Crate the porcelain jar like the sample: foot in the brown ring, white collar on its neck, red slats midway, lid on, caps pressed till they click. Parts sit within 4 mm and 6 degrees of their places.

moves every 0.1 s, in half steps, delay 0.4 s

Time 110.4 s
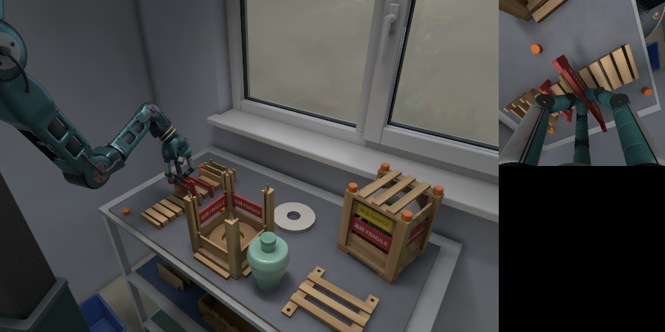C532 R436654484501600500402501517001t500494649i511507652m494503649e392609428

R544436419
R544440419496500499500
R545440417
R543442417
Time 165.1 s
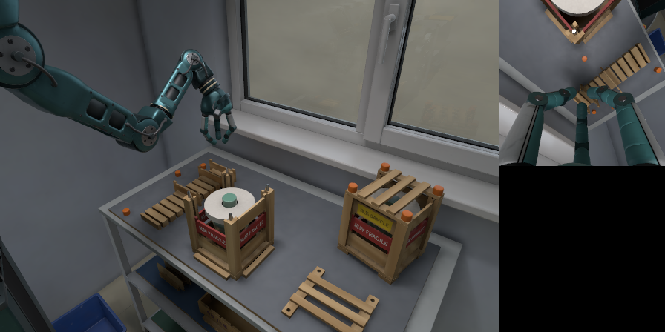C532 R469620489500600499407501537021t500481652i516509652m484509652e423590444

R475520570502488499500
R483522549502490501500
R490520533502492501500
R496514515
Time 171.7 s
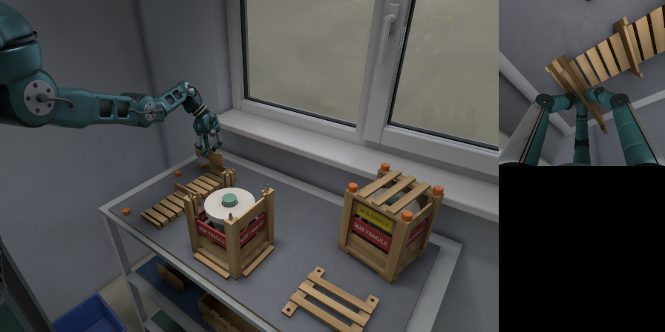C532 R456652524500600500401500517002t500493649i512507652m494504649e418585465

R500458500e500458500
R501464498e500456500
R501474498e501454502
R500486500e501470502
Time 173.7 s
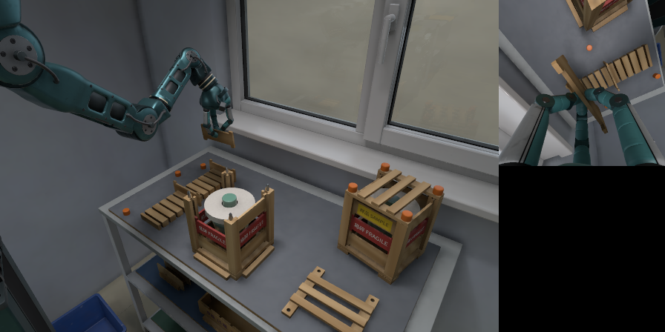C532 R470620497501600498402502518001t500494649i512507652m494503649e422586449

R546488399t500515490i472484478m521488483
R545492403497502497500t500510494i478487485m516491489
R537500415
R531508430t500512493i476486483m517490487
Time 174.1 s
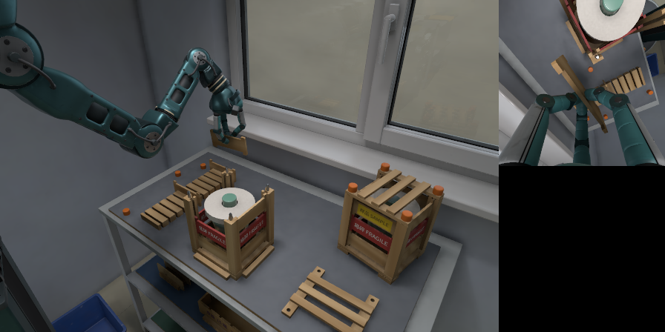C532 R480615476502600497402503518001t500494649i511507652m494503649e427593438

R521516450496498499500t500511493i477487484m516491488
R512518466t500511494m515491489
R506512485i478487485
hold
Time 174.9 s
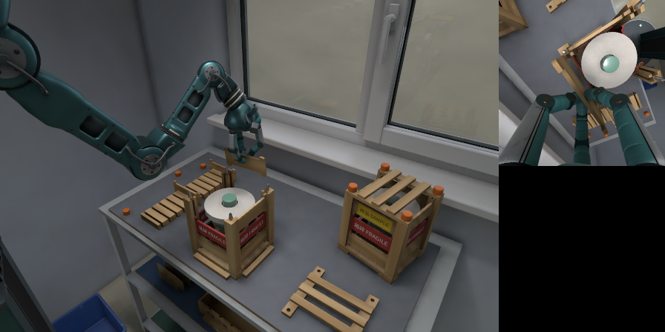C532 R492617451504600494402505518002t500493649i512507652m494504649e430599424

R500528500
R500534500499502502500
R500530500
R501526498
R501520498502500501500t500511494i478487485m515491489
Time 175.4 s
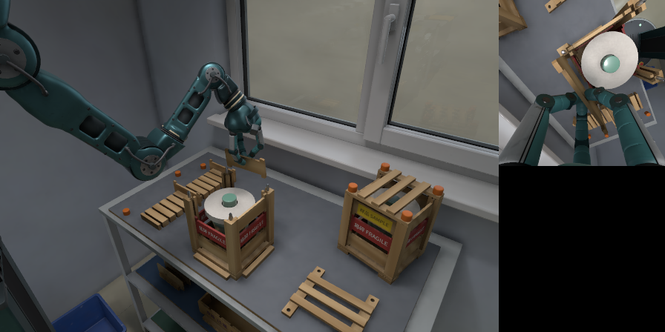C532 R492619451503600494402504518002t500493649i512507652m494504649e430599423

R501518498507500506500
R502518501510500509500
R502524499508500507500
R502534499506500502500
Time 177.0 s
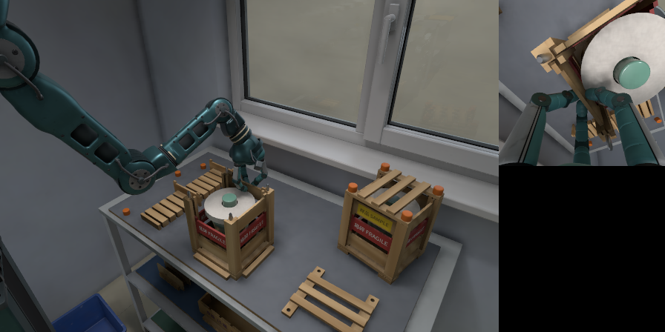C532 R492641451499600501402499519013t500485651i514508652m488507650e425604417

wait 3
R500474500t500502499i498499499m501499500
R503450505499506502500t500506498i493496497m506497498
R507450525501534502500t500510496i488493494m511494495
R511468549505562506500t500511495i486492493m513492493
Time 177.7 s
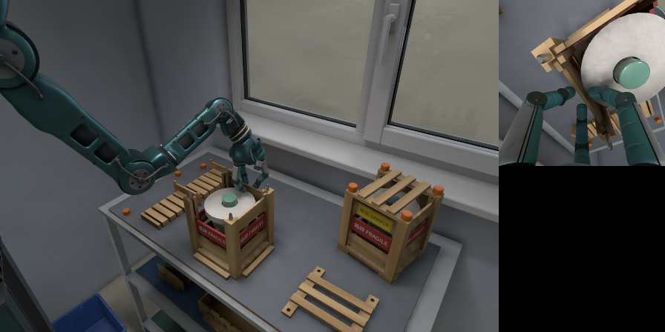C532 R492641451500600501402499519025t500479653i518510653m482510652e425604417

R510488572505578506500t500496501i504502502m497502502
R505502583505582506500t500492504i509505505
R489520586505582504500
R475532586506582502500
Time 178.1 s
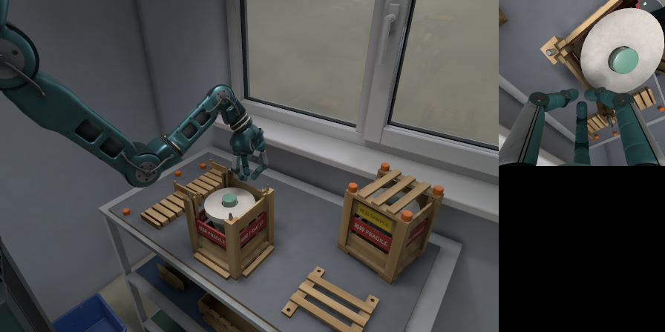C532 R493633454498600502406498534008t500487650i510506649m489506649e428601420

R458542586506582500500
R446548584508582500500
R434552575508582500500
R430552563506582502500
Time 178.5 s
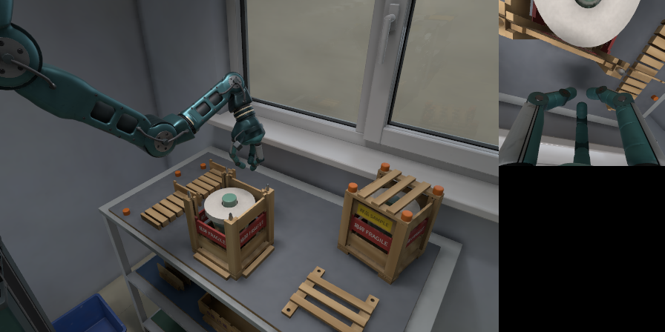C532 R493635471497600507440493580020t500481653i515509652m485509652e436590434

R425550549506582502500
R422546538505582504500
R419544526503582505500
R419540520502582507500
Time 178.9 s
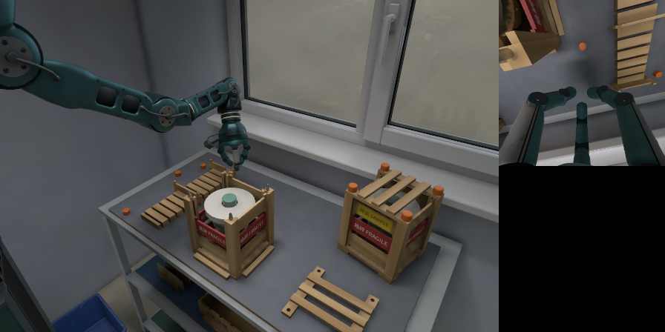C532 R481645487503599512494488599021t500481653i516509652m484509652e437579446

R418538516500582508500
R417536513499582510500
R419532512499582510500
R422532509497582510500
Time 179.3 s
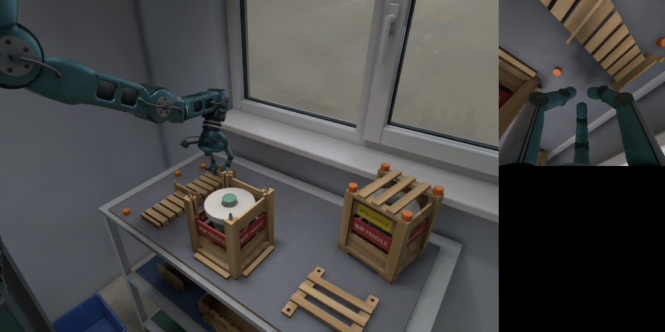C532 R462655495508599510556487582021t500481653i516509653m484509652e432576452

R432532505497582510500
R439532503499580510500
R454530501500570508500
R468524501500558506500
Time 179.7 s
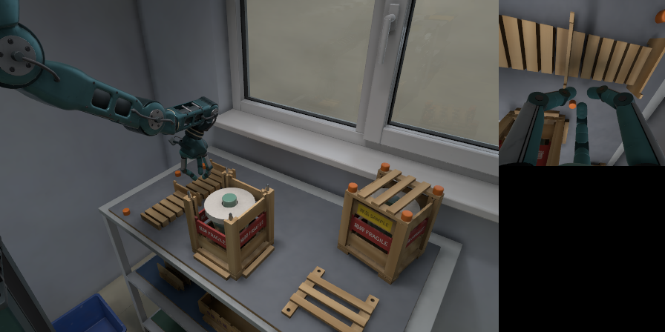C532 R447661497506600504590493544021t500481653i516509653m484509652e427583449

R485514502501536504500
R494506500
hold
hold
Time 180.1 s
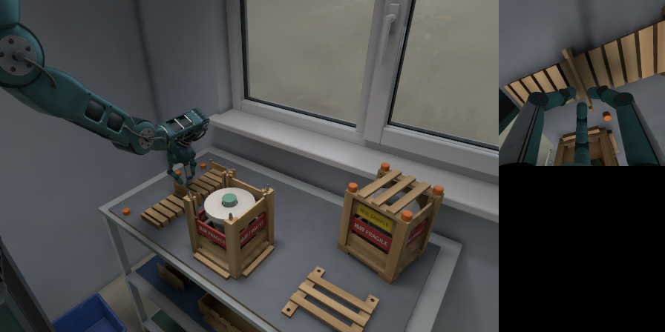C532 R435667498501600499600499493021t500481653i516509653m484509652e421592442

hold
hold
R502514499
R502528499
R500534500
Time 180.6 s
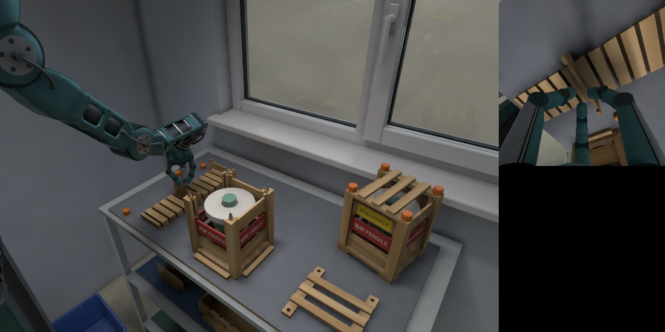C532 R434669498500600499598500482021t500481653i516509653m484509652e419595439

R500532500502500499500t500504499i497499500m502499500
R500530500t500506499i496497500m504498500
R500524500t500506500
R499512502t500505500i495497500m504498500
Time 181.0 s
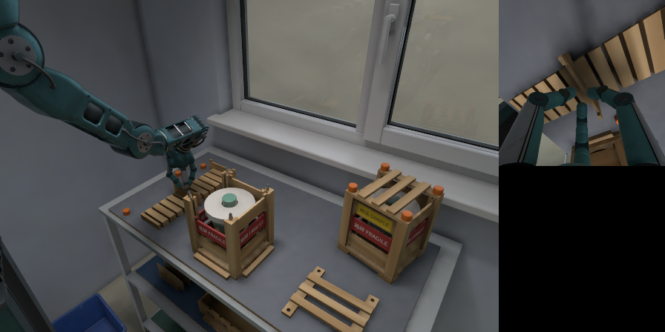C532 R434672498500600499598500482021t500481653i516509653m484509652e420594440

R500506500t500504500i495497500m504498500
Rt500501500i498499499m501500500
Rt500511494i485492490m513492491
Rt500519488i475485480m523487482
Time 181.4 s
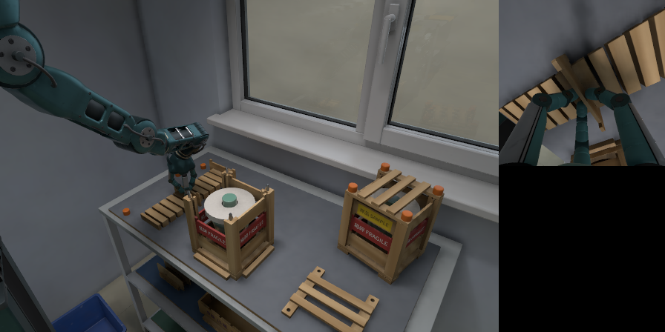C532 R434678498500600500598500482012t500486653i513507653m487507652e421592442

Rt500519487i474485480m523487482
Rt500515490i475485481m519489486
Rt500516490i473484480m520488485
R500494500t500517489i471483477m522487482
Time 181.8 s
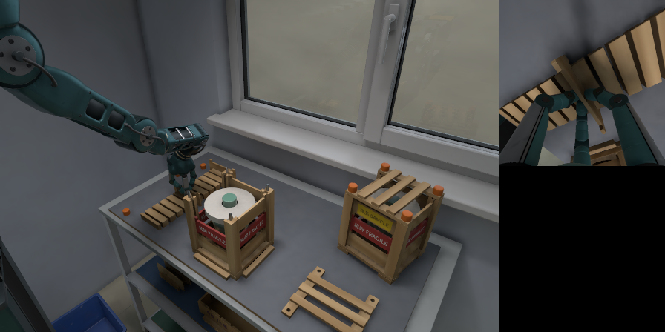C532 R434678498500600500598500482004t500491651i511507652m492504650e422591443

R500472500
R501446498500502500500
R508428486500518500500
R516422473500534500500
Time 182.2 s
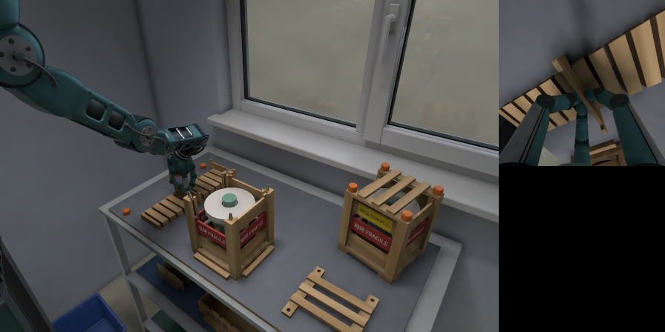C532 R434678498500600500598500482001t500493649i511507652m494504649e422591443

R524418459500546500500
R532414447500554500500i472484478m521488483
R536416435502556499500
R539418430502556499500
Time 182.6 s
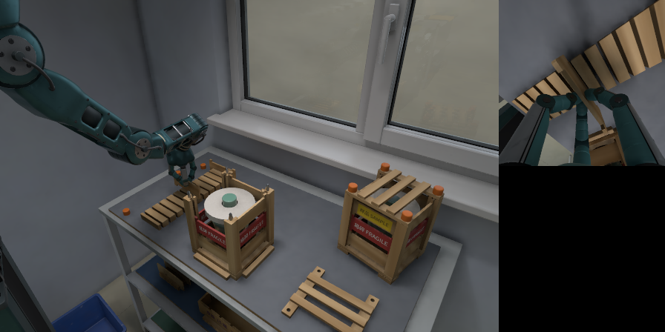C532 R435667496500600501597500474001t500494649i511507652m494503649e419597437

R540422428502556501500
R540424426500556500500
R543426425501556498500
R543426425502558499500
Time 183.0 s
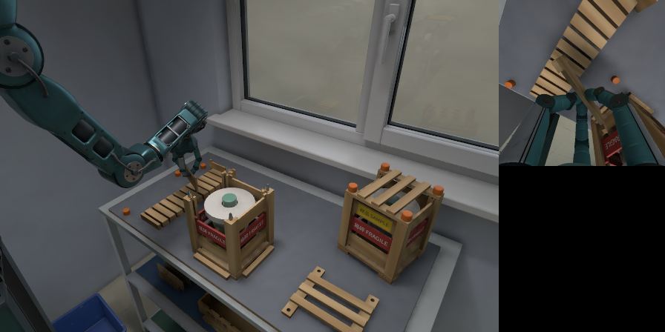C532 R442649485502600502581500441001t500494649i511507652m494504649e416605424

R543430423502560501500
R543432423502560501500
R542442429502558499500
R535454437502556499500
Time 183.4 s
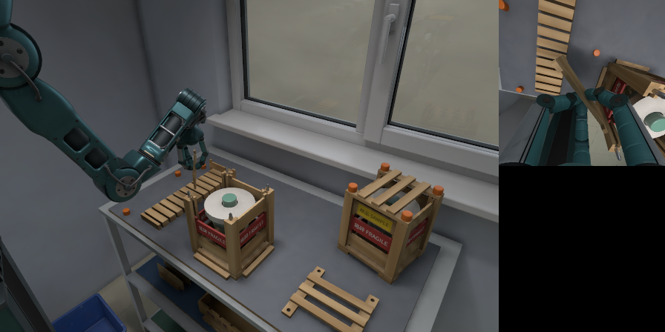C532 R451633470503600503552501414001t500494649i511507652m494504649e415608415

R527470450502552501500
R522486461502548501500
R514496475500534500500
hold
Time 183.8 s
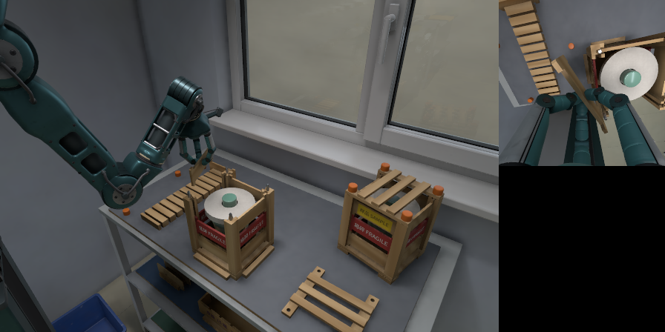C532 R460619453505600505507504400001t500494649i511507652m494504649e418609408

R502500499
hold
hold
R500508500498502499500
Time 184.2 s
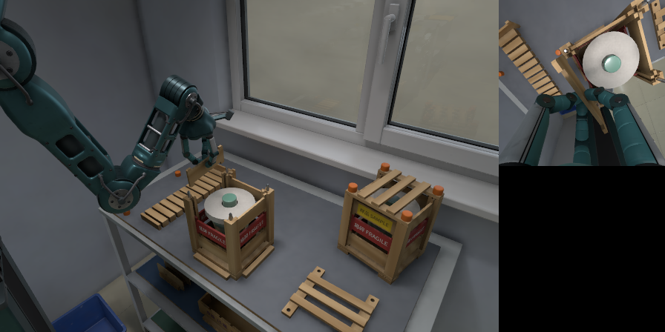C532 R463617448505600504483505402001t500494649i511507652m494504649e417609406

R500522500498506499500
R500530500
R500532500498502499500
R500526500
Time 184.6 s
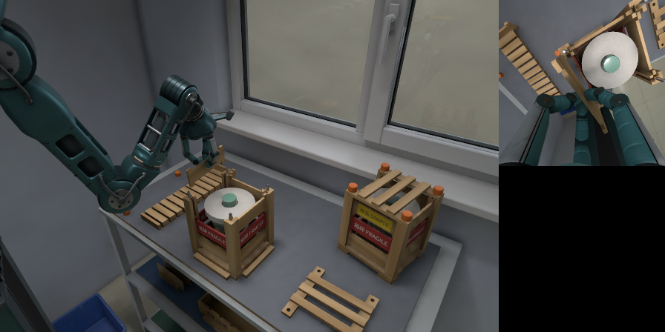C532 R463618448506600504483505402001t500494649i511507652m494504649e417609406

R502522501
R502520501497500503500
R502518501491500508500
R499522502491500508500
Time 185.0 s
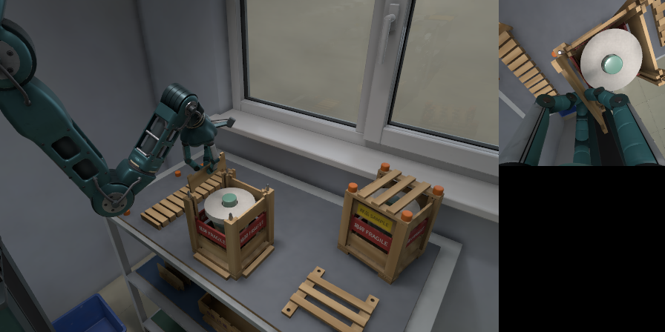C532 R463624448506600502481503402001t500494649i511507652m494504649e414610405

R501528502496500507500
R501544502501500504500
R501556502503500503500
R500552500
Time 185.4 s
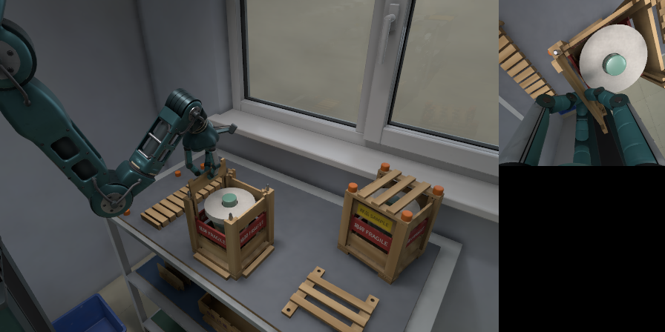C532 R463628448502600498481498402001t500494649i511507652m494504649e414611405

R498536499
R500520500t500513492i475486482m518490487
Rt500502498i488493492m506497496
Rt500490502i502501499m493504502
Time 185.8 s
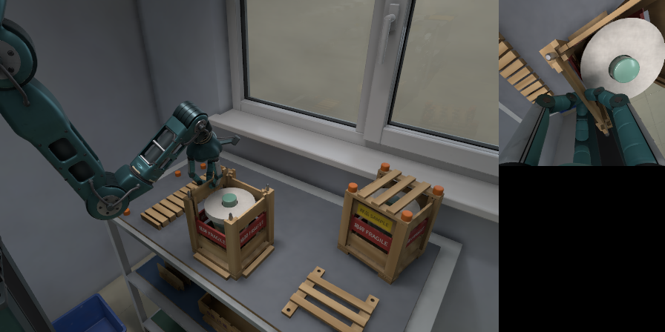C532 R464637448499600498481498402001t500494649i511507652m494503649e411611403

R500500500t500487503i506503501m489507504
Rt500486503i506504501m487507504
Rt500492502i506503501m490506503
Rt500498501i505503501m497502501
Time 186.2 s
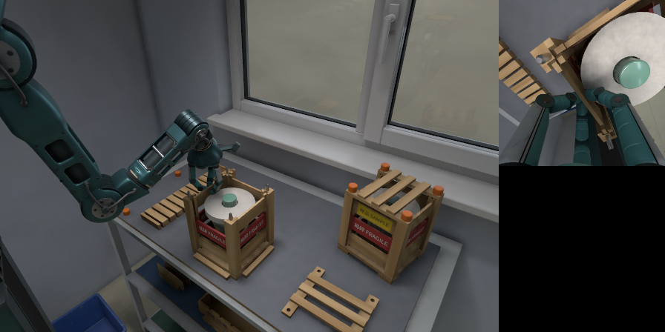C532 R463641448500600499481499402003t500492650i512507652m494504649e409612402

Rt500501500i504502501
Ri503502501
hold
hold
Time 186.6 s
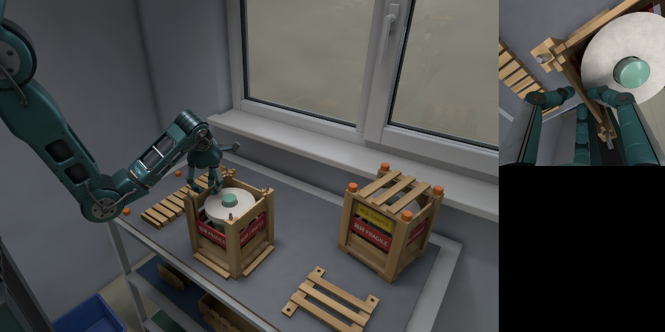C532 R463641448500600499481499402026t500478653i517510652m481511653e409612402

R500474500500498500500t500502500i499500501m502499500
R499450504499492498500t500504498i496498498m506497497
R495454517497466489500t500508497i489494495m511494495
R487476530493438481500t500501500i498499500m501500500
R484494539490422476500t500498502m497502502
R486502548490418476500t500496502
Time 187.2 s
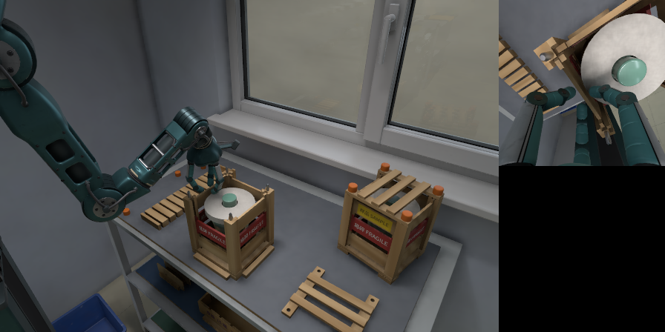C532 R463638448500600499482499402025t500480653i519511653m482510653e410612402

R489510553492420477500
R490516555494420477500
R495522559494420477500
R498526564493418475500
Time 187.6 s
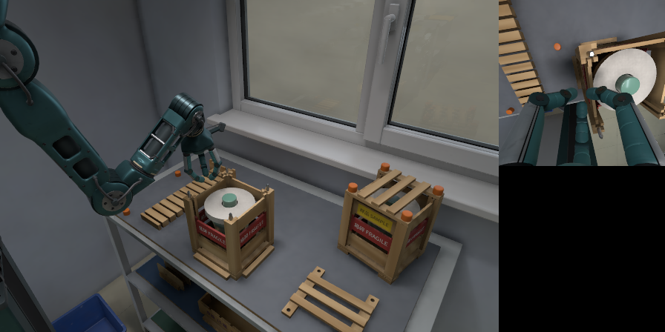C532 R461633455515599497525493403018t500482652i515509652m485508652e412611406

R501528567493420475500
R506528566495420474500
R509528567495420474500
R508526565493420473500
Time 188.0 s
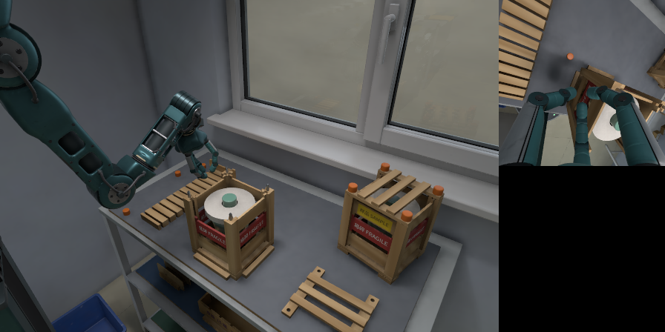C532 R460637467531595505571480433021t500481653i516509653m484509652e412610411

R509522563493420473500
R509518561491420472500
R510514559489420474500
R508510557488418478500
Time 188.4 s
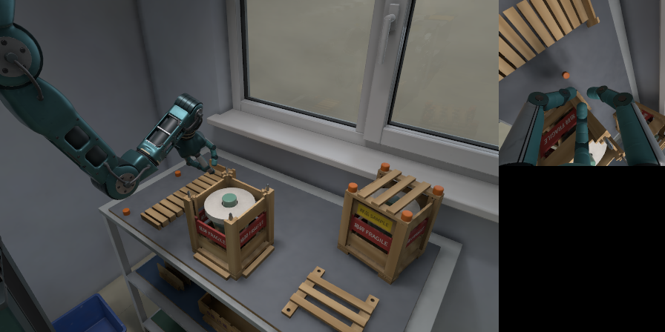C532 R462643481541588522591462483021t500481653i516509653m484509652e414608417

R508504552485418479500
R506498550483420480500
R507492546483420480500
R506486543480420482500
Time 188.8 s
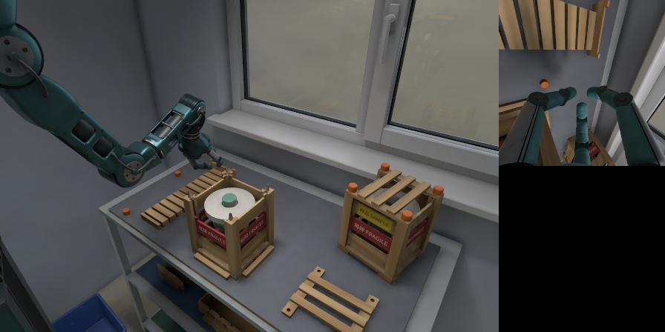C532 R464646496538583542573445542021t500481653i516509653m484509652e417603426

R502482542480420484500
R502478542480420484500
R503478538480418484500
R502476536480418484500
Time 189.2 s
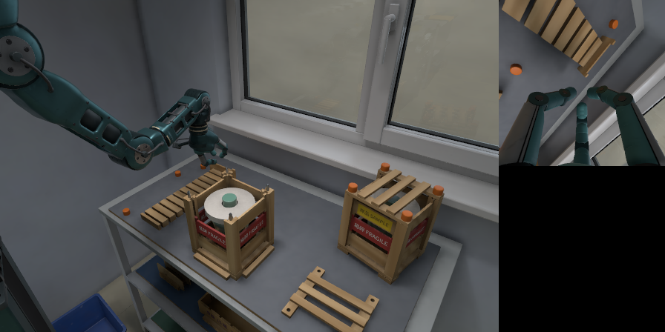C532 R465646504525583549535445576021t500481653i516509653m484509652e420598434

R502474536482420482500
R502472536484420483500
R500472535486418483500
R501472534487418482500
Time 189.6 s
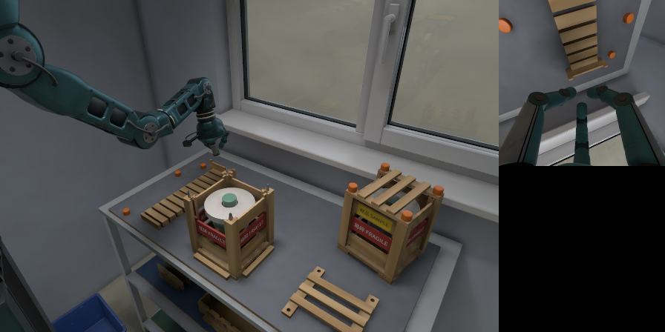C532 R465642513506589546480456588021t500481653i516509653m484509652e424590444

R501474534489418482500
R501474532488418484500
R501474532488418484500
R499476531490418483500
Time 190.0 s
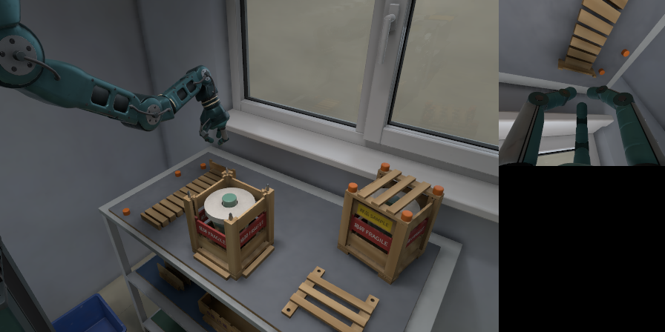C532 R465635521493594534424473559021t500481653i516509653m484509652e425579454

R498480529490418483500
R498482527490418483500
R500484527490418483500
R501490525490418483500
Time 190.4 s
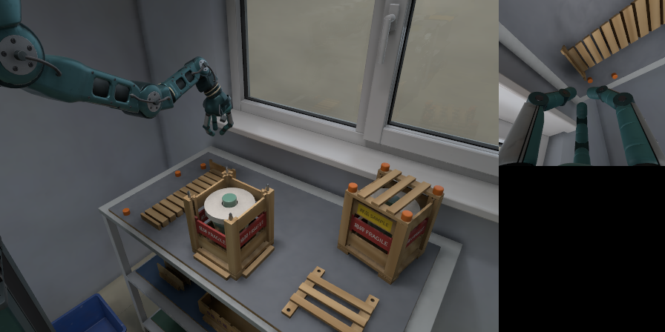C532 R465631526488597521402485515021t500481653i516509653m484509652e425574457

R502496521490418483500
R501500519490424483500
R501502511495452488500
R501500504499482496500
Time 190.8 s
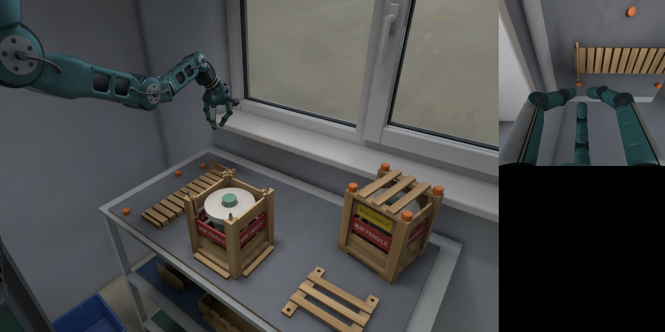C532 R465628532492599507409495458021t500481653i516509653m484509652e425570460

hold
hold
hold
R500508500
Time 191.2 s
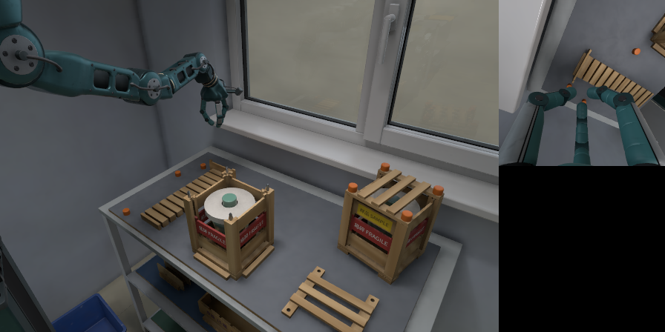C532 R465627535500600500435500424021t500481653i516509653m484509652e425567462

R500518500e500520500
R498530499e501536498
R498542499e501546498
R500552500e500542500
R500556500e500542500
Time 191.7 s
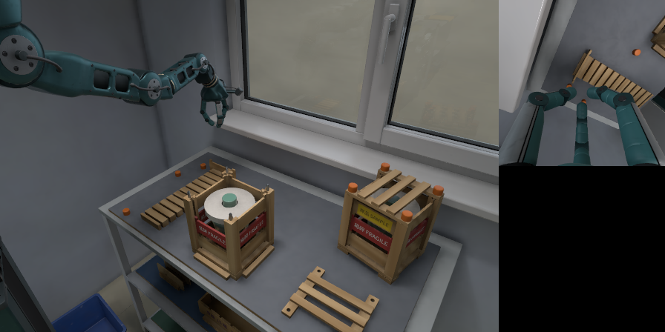C532 R465628535500600500435500424021t500481653i516509653m484509652e425568462

R502548501e500542500
R502542501e500544500
R501542498e501546498
R500544500e500544500
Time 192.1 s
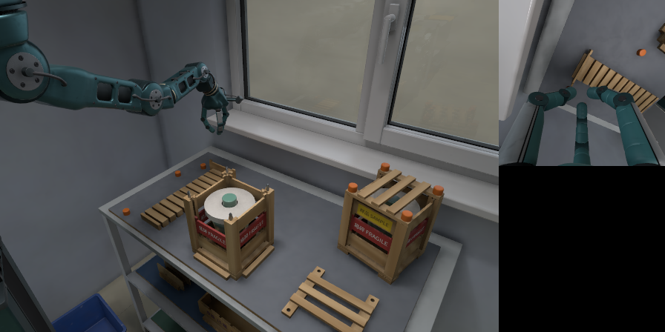C532 R465636535500600500435500424021t500481653i516509653m484509652e425576461

R500544500e500544500
R500542500e500544500
R500542500e500544500
R500544500e500544500
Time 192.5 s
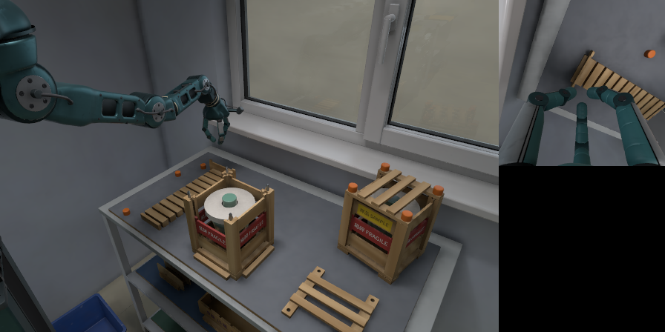C532 R465646535500600500435500424021t500481653i516509653m484509652e425585462

R500544500e500544500
R500542500e500544500
R500542500e500544500
R500538500e500546500
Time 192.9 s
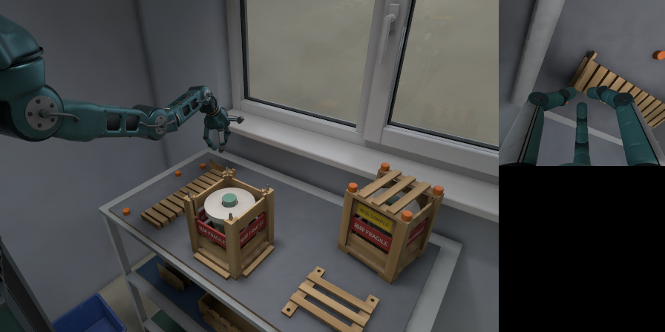C532 R465655535500600500435500424021t500481653i516509653m484509652e425594462

R500530500e501544498
R500518500e500530500
Re500510500
hold
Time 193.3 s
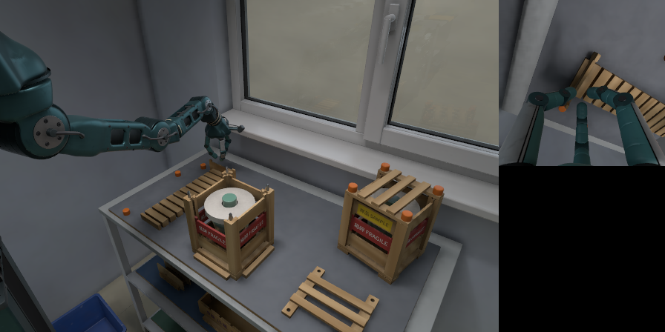C532 R465664535500600500435500424021t500481653i516509653m484509652e425603462

hold
hold
R501514498
R499528498500498500500
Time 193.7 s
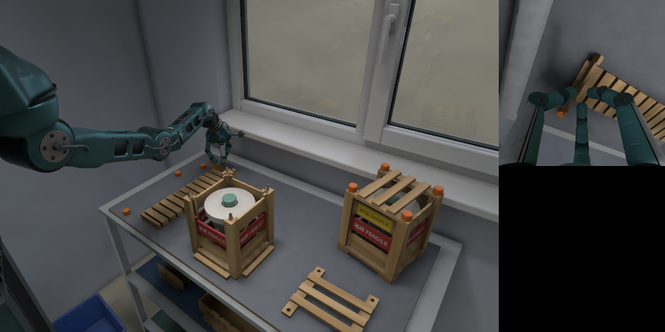C532 R465669535500600500435500424021t500481653i516509653m484509652e425609462

R499536498
R500534500t500503500i497498500m502499500
R502530501t500506500i495497500m504498500
R500526500m504497500
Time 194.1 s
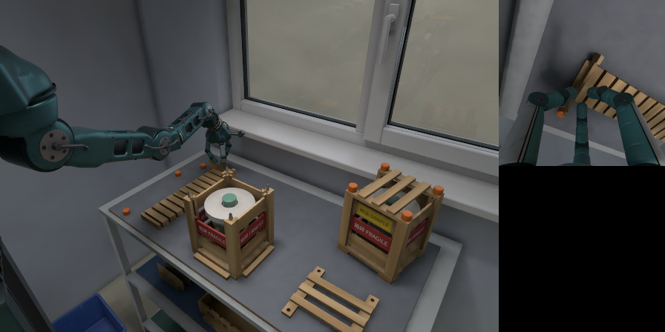C532 R465669535500600500435500424021t500481653i516509653m484509652e425609462

R500516500t500506500i495497500m505497500
Rt500501500m505497500
Rt500511494i487493492m512493492
Rt500520488i477487482m522487483
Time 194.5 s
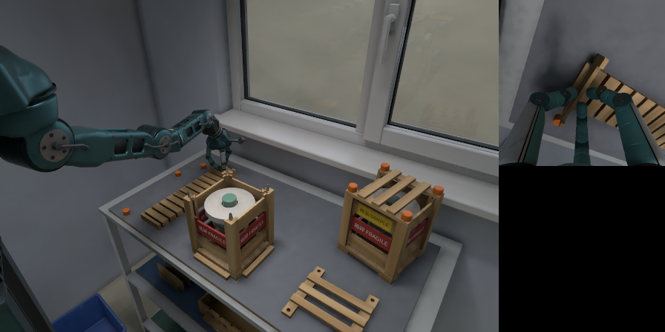C532 R465676534500600500436500423016t500484653i514508653m485508653e426608462

Rt500521487i478487482
Ri483490488m515491489
Ri482489487m516490488
Rt500523486i481488485m517489487
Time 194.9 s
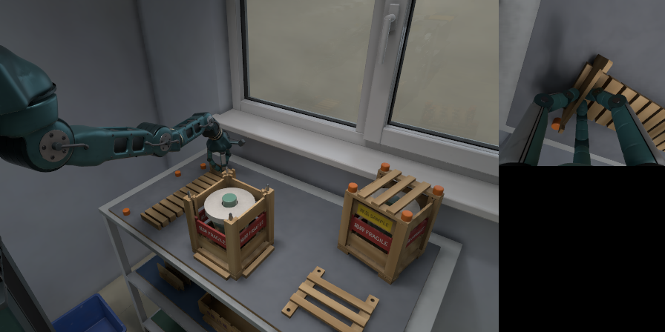C532 R465678534500600500436500423007t500486653i509505652m491505652e426607463

Rt500524485i480487484m518488486
R500494500t500523486i481487485m518488487e501490502
R500482500i481487485m518488487e501478502
R500468500i481487485m517488487e500466500
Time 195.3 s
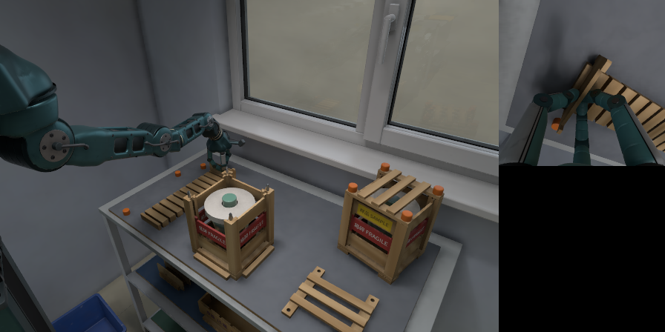C532 R465678534500600500436500423002t500487652i506504650m494504649e426607462

R499458498i482486485m517488487e500460500
R499448498i482486486m516488487e499460498
R500440500i483486486m516488487e499462496
R500446500i483486486m515487488e499460498
